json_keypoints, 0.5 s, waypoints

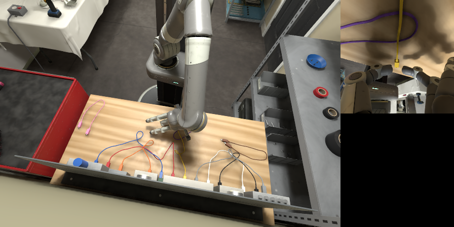R 389 142 880, -34 -33 -88, 64 -77 4, 21, tips 0 -23 158, 30 125 157, 0 21 160, -30 125 156. Base. Camera 760 216 1666, -45 -11 -89, -30 95 3
{"arm": {"points": [429.6, 181.4, 985.6, 376.0, 157.9, 878.8, 402.1, 126.6, 880.4], "thumb": [0.0, -23.0, 158.3], "index": [30.3, 124.5, 157.2], "middle": [0.0, 21.0, 159.6], "ring": [-30.3, 125.2, 156.4]}, "base": [0.0, 0.0, 0.000]}

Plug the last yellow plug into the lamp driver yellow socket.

{"arm": {"points": [429.5, 182.3, 960.8, 372.4, 155.0, 856.7, 399.3, 123.4, 858.6], "thumb": [0.0, -23.3, 158.3], "index": [30.3, 124.7, 157.2], "middle": [0.0, 21.2, 159.6], "ring": [-30.3, 125.9, 155.7]}, "base": [0.1, 0.0, 0.000]}
